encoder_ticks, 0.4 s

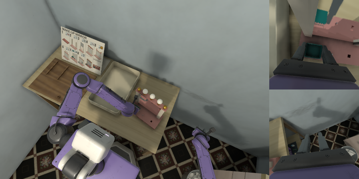R joints 84 89 81 115 -120 -51 -110, 553 -440 925, 70 -12 -71, -17 -98 -1, 30. L joints 99 23 58 112 33 70 78, 489 36 845, 49 -6 -87, -12 -99 0, 55. Torso joints 749. Base. Camera 123 -107 1935, 41 19 -89, 50 -87 4
3000,3057,2971,3353,679,1465,799,30,3176,2312,2706,3327,2429,2849,2940,55,749,0,0,2048

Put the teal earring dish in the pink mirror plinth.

3000,3057,2971,3352,679,1465,799,30,3171,2311,2703,3323,2421,2847,2944,52,749,0,0,2048
